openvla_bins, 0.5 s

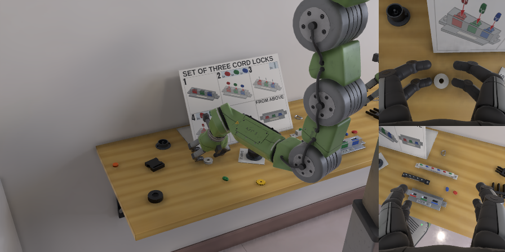R 613 -104 1404, -39 50 77, 73 -35 59, 126, tips 18 -74 147, 18 74 147, -18 74 147, -18 -74 147. L 58 96 1402, -18 47 87, 93 -19 30, 36, tips 18 26 131, 18 -26 130, -18 -26 130, -18 27 130. Base. Camera 801, -1 -87 -50

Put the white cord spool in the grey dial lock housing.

128 128 128 128 128 128 255 128 128 128 128 128 128 128 128 128 128 128 128 128 137 133 128 128 128 54 128 124 128 128 132 128 128 132 128 128 124 128 128 128 128
